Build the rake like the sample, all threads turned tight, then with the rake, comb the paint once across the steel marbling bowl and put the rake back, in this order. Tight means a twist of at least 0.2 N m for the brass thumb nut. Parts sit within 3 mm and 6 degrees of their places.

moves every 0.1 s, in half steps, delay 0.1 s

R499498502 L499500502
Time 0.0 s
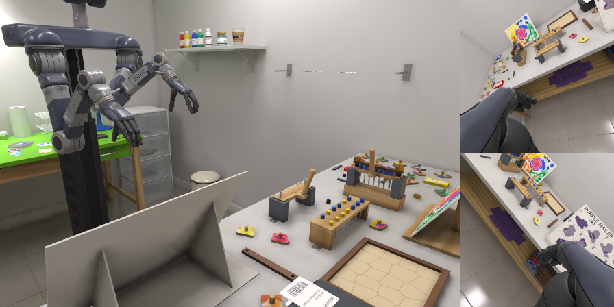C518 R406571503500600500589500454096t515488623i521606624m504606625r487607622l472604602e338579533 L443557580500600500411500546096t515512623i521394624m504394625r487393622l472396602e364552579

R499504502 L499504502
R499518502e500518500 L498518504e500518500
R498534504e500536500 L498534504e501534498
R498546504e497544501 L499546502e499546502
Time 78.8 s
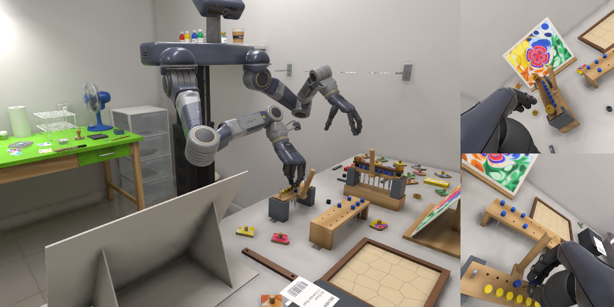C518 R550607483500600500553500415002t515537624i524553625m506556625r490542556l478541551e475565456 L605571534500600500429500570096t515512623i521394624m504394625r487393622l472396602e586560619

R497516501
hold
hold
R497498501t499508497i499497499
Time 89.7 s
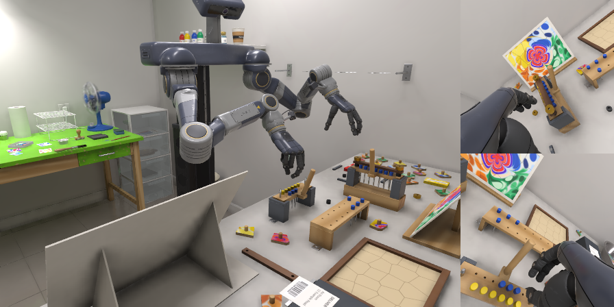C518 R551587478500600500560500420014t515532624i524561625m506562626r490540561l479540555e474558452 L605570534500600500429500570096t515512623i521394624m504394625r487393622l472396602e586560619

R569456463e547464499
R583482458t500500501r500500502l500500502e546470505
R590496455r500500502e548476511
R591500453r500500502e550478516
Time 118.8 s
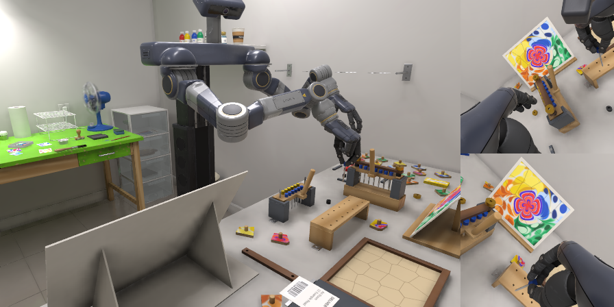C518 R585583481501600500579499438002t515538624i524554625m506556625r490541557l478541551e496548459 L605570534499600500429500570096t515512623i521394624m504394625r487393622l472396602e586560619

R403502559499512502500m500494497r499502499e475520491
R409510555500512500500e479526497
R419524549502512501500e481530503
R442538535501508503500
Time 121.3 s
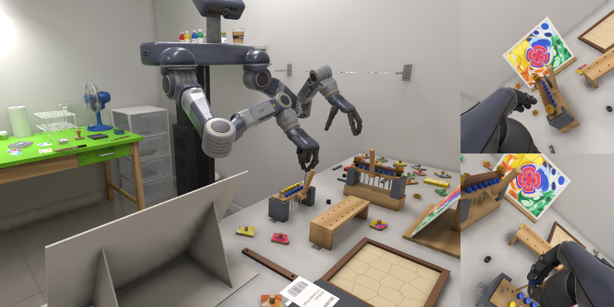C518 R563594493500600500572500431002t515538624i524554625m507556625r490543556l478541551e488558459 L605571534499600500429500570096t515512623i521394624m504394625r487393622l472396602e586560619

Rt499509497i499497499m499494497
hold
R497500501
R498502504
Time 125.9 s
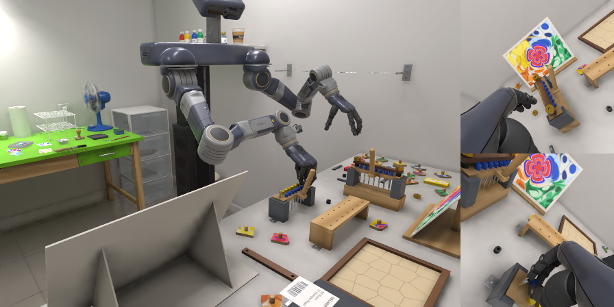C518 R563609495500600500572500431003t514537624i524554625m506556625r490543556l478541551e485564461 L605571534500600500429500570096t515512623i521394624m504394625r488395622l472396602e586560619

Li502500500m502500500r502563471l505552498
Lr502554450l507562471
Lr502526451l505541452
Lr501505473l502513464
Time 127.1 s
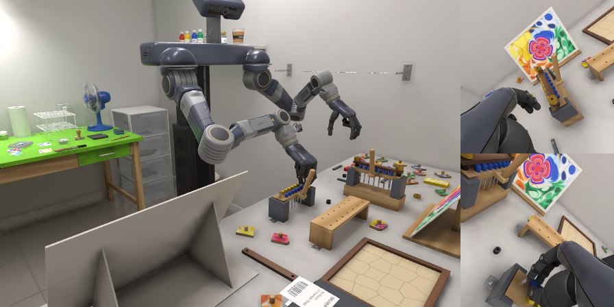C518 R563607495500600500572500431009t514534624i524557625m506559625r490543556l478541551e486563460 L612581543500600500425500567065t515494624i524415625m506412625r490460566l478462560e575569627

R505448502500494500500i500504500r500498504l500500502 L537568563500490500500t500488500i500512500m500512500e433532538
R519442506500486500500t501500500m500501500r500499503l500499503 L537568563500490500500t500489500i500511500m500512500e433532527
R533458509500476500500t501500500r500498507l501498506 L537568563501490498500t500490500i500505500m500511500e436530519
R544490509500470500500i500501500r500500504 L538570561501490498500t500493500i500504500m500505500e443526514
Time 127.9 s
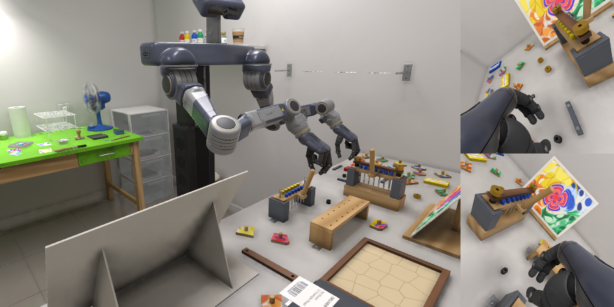C518 R577600498500600500590500457013t515533624i524561625m506561625r490541564l478539558e492556460 L626611566499600500418500557031t515477624i524431625m506431625r490460566l478461560e550580634

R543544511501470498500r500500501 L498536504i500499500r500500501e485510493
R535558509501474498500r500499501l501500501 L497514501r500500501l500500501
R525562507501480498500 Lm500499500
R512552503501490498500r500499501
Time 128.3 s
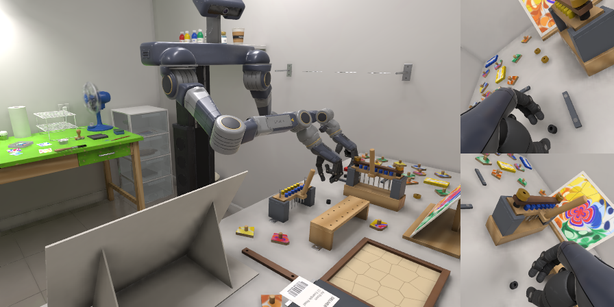C518 R587611501499600500597500477013t515533624i524561625m506561625r490541565l479539559e495559463 L626618567500600500418500557030t515476624i523431625m507431625r490460566l478461560e548582633

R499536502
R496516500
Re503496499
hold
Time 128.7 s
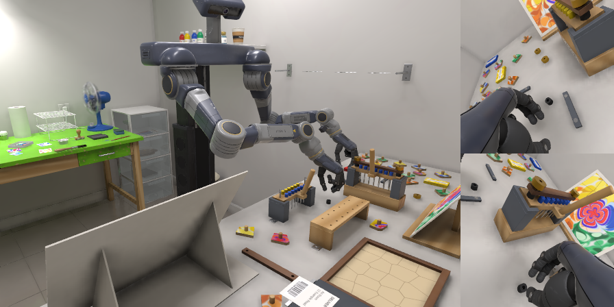C518 R588618501500600500598500480013t515533624i524561625m506561625r490540566l479539559e494560464 L626618567500600500418500557030t515476624i524431625m507431625r490460566l479461560e548582633

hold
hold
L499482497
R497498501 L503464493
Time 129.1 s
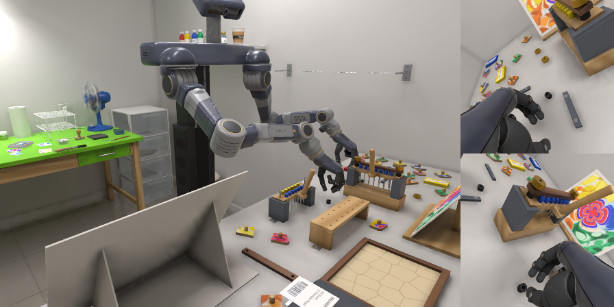C518 R588618501500600500598500480013t515533624i524561625m506561625r490540566l479539559e494560464 L627616566500600500418500557030t515476624i524431625m507431625r490460566l479461560e549581633

L514454480
L525456463
L539472443
L547492431e577476465
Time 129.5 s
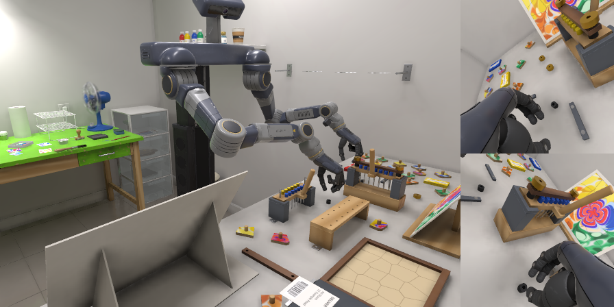C518 R588617501500600500598500480013t515533624i524561625m506561625r490540566l479539559e494560464 L633608559500600500418499557030t515476624i524431625m507431625r490460566l479461560e561577630

L541516439
L530536454
L515542476
L504538491
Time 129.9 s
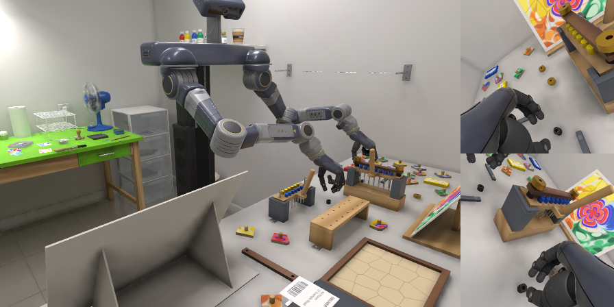C518 R588618501500600500598500480013t515533624i524561625m506561625r490540566l479539559e494560464 L640614549499600500418499557030t515476624i524431625m507431625r490460566l479461560e570576623

L498522499
hold
hold
hold
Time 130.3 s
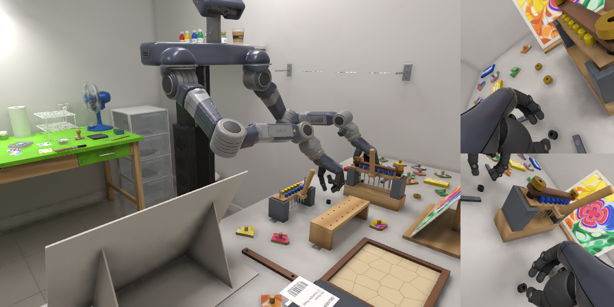C518 R588618501500600500598500480013t515533624i524561625m506561625r490540566l479539559e494560464 L640618548500600500418500557030t515476624i524431625m507431625r490460566l479461560e569577623

R498520499t500496500i500504500m500504500 L498518499t500498500
R498538499 L498538499t501489498i500505499m500504499r500500498l500500499
R497544501 L497546501t500496500i500503500m500503500r500500499l501500500
R496540498 L497540501t500492498i500504499m500504499l500500499e493508497
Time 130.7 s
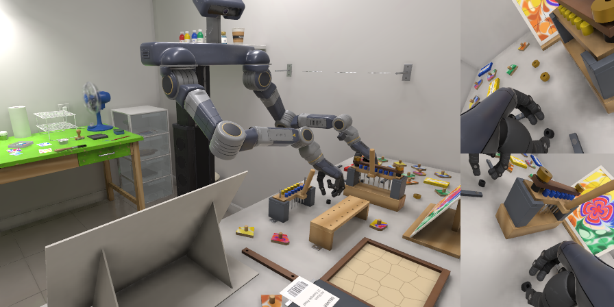C518 R588625501500600500598500480021t515529624i524565625m506565625r490540566l479539559e494563466 L640626548500600500418499557021t516469624i524434625m507433625r490460565l479461559e567579621

R496532500 L497528501t501482494i499509498m499509497r500499498l500500498
R498520499 L497518501t500499500i500501500m500501500r500500501l500501500
Lt501494498i499503499m500503499r500500499l500500499
Lt500501501i500501500m500500501r500500497l501499497
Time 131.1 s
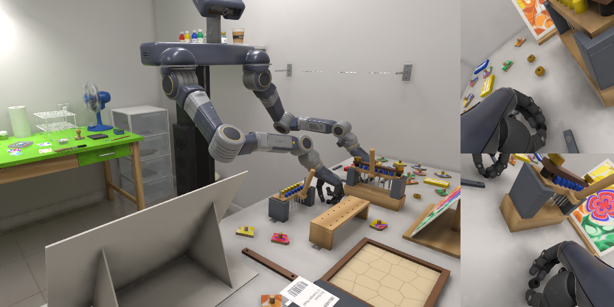C518 R588629501500600500598500480021t515529624i524565625m506565625r490540566l479539559e494565467 L640629548500600500418500557011t516463622i523437624m506437624r490460565l479461559e566580621

Li500501500r500500497l501499497
Lt500501501r500500497
Rt500504500i500496500m500496500 Lm500501500r500500497l500500498
Ri500495500m500495500 Lt500498500i500501500
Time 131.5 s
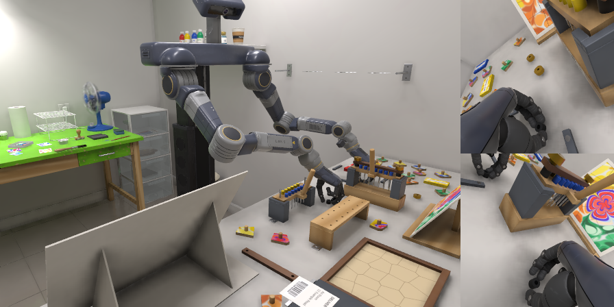C518 R588629501500600500598500480020t515529624i524564625m506564625r490540566l479539559e494565467 L640629548500600500418500557011t516464623i523438624m506437624r490460561l479460555e566580621

Rt500504500 Lt500497499i500502500m500502499r500500497l500499498
Rt500504500i500495500m500495500 Ll500499498
Ri500495500m500495500 Lt500497499i500503499m500503499r500499498l500499498
Rt500502500i500495500m501500500 Li500502500m500502500l500499498
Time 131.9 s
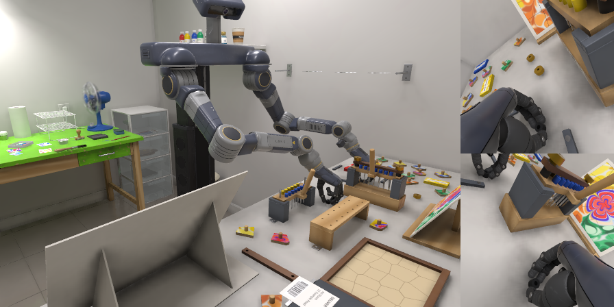C518 R588629501500600500598500480010t515533624i524558625m506559626r490540566l479539559e494565467 L640629548500600500418500557009t516463623i524439624m506438624r490460558l478459552e566580621

Rt500499500i499495500 Lr500499498
Ri499494500 Lr499499499
Rt500504499i499499499m500497499 Li499502499m500502499
R496500500t501509498i499498498m499495498r500500498l500500498 Lt500496499r499498499
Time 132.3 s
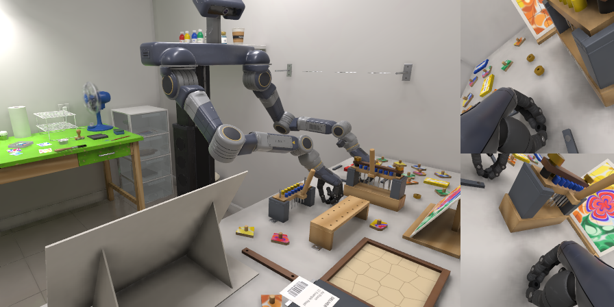C518 R588629501500600500598500480009t515532624i523552626m507560625r490540566l479539559e494565467 L640629548500600500418500557009t516463623i524439625m506439624r490458557l478458551e566580621

R496498500t501511497i499498498m499494498r500500497
R497486501t501508498i500498499l501500497 Lm500502500r500499499
R498470499t500505499i500499500r500500497e506482492
R498450499r500500497l501500498e507474485
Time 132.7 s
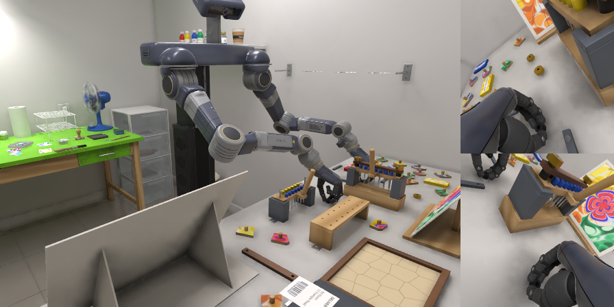C518 R588626501500600500598500479006t516535624i523552624m506559625r490540563l479539557e494564466 L640629548500600500418500557009t516463623i523439624m506439625r490457556l478458551e566580621

R497434501t499505499m500495498l500500498e507472484
R497416501r500501498l500500498e508466482 Li500503500
R498402499e510460483 L498496499
R498396499e512456483 L498486499
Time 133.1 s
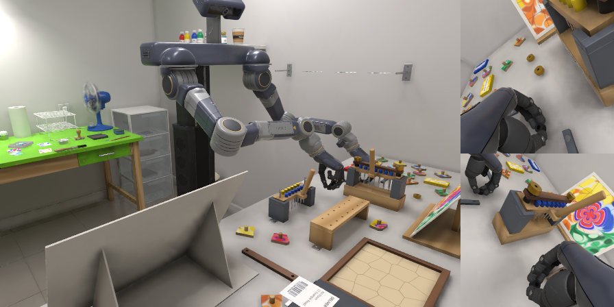C518 R588609501500600500598500479006t515534625i523552625m506559625r490541560l479539554e495556462 L640629548500600500418500557008t516463623i523439625m506439625r490457556l478458551e566580621

R494396499r500501498l500501499e512454483 L497470501m500503499
R481398494500508500500e506456483 L497450501
R467406485500516500500e497460481 L496432500
R452426476500524500500t499507498m500495498r500501499l500501499e486472478 L486416496
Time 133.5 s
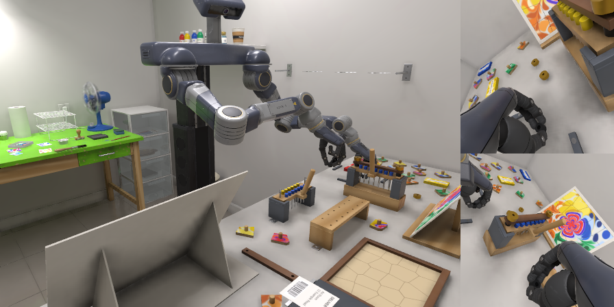C518 R585587499501600500596499474006t515534625i523552625m506559625r490541558l478540553e496547458 L640620548500600500418500557008t516463623i524440625m506439625r490457556l478458551e568577623

R437446469500530500500t499508498m500494498e476484476 L475406493
R432468467500534500500t499508497r500501498l500501499e472494479 L456410487500498500500
R431486464499536502500l500501499e471502482 L438420481
R431498464499536502500e469510486 L423436476500496500500
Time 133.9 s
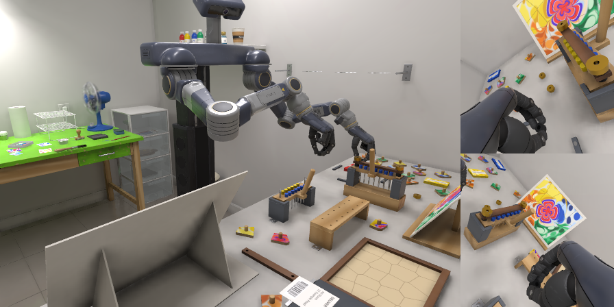C518 R571579492501600500587499451006t515535624i523552625m506559626r490543557l478542552e490545453 L632601546500600500417500556008t516463623i524440625m506440625r490457556l478458551e571574625

R430506466500536500500l500500499e465512486 L414452472
R430508466502536501500e464516488 L406466471502496501500
R430506466499536502500e466514489 L404474470502496501500
R432508467499536502500e466514489 L402476469499496502500
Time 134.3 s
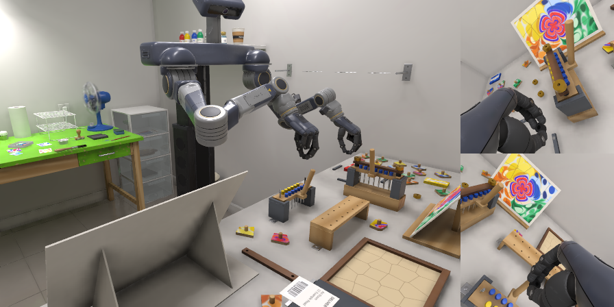C518 R554580484501600500569499427006t515535624i523552625m507559626r490543556l478542551e482548450 L610592538501600500415500553008t516463623i524440625m506440625r490457556l478458551e571575622

R432514467500536500500e462518492 L401476471499496502500
R433530468500534500500t498507498m499493496r499501499e456526495 L401478471500496500500
R439544470499530502500t498506499e454532499 L404480470502496501500
R453560477499524502500t498505499m500493497r499500500e457534503 L413498474502496501500
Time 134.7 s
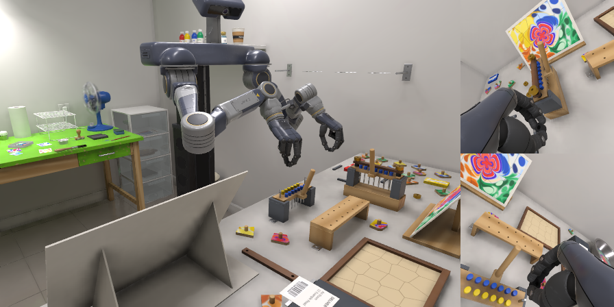C518 R542586477501600500551499414006t514535624i523552625m506559625r490543556l478542551e472554449 L591588533500600500414500551008t516463623i524440625m506440625r490457556l478458551e575577613

R469570486500516500500m500495498r500499501l501500501e462534507 L427518478500496500500
R485562495t499504499i500501500m500496499r500499502l501499502e473526507 L454534486
R494546499499502502500r500499503 L482538496
R497526501l501499502 L495526502
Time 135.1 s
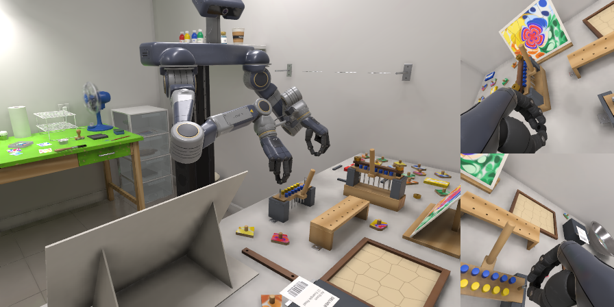C518 R538600475500600500544500410007t514534625i523553625m506559626r490542558l478541553e466560451 L581594529501600500413501549008t516463623i524440625m506440625r490457556l478458551e573580609

R499508502500500500500r500500502
L500500500
hold
hold
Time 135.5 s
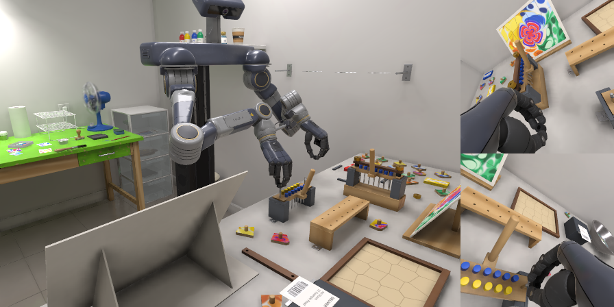C518 R538601475500600500544500410007t514534625i523553625m506559626r490542560l479540554e465560451 L581595529500600500413500549008t516463623i524440625m506440625r490457556l478458551e572581610

hold
R504500502 Lt501496499i499503499
R509502500
R506502501
R501504503
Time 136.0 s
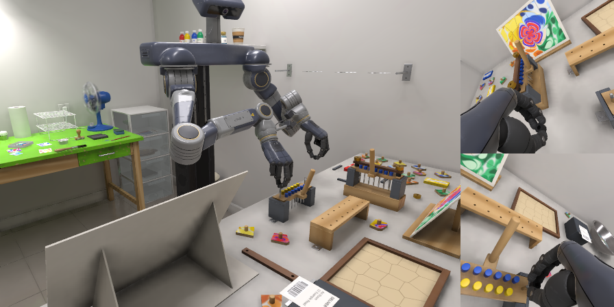C518 R539601475500600500544500410007t514534625i523553625m506559626r490542560l479540554e466560451 L581595529500600500413500549008t516463623i523440625m506440625r490457556l478458551e572581610

R497506501
R497508501
R497508501
R499508502
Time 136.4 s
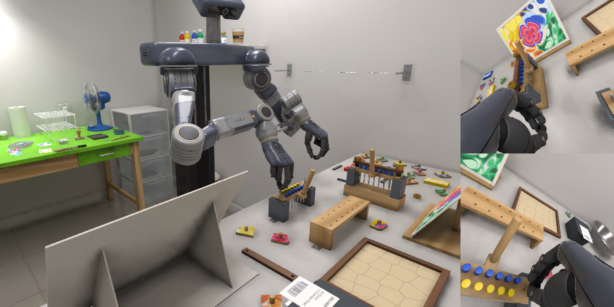C518 R539603475500600500544500410007t514534625i523553625m506559626r490542560l479540554e466561451 L581595529500600500413500549008t516463623i523440625m506440625r490457556l478458551e572581610

R500506500
hold
hold
hold
